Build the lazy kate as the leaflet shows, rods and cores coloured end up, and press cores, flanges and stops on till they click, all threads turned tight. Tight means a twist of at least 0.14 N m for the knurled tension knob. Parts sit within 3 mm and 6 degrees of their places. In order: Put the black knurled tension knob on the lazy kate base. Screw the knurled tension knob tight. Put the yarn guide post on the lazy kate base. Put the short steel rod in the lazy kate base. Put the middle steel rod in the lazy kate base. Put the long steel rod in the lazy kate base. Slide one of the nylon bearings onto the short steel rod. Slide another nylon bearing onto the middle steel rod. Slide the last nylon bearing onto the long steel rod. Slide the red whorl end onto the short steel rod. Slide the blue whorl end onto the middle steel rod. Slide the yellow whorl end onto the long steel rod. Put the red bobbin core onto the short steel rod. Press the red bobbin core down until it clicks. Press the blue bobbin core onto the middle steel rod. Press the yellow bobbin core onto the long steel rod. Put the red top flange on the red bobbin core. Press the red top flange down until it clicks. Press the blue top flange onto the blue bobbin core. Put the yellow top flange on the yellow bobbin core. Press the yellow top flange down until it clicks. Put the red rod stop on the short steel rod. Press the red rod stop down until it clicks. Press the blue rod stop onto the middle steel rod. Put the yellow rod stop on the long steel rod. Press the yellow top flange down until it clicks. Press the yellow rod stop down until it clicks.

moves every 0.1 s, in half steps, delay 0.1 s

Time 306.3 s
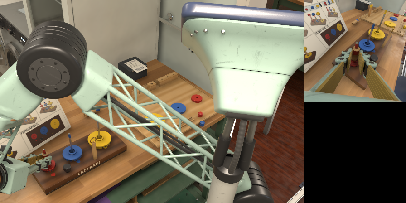C538 R409727451528557578594500466020e455583390

hold
hold
R500506500
R498504500
R498504500
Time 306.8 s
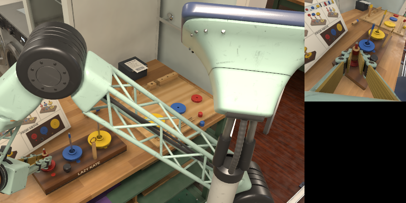C538 R409727451528556578594500466020e455584390

hold
hold
R500504500498500500512
hold
hold
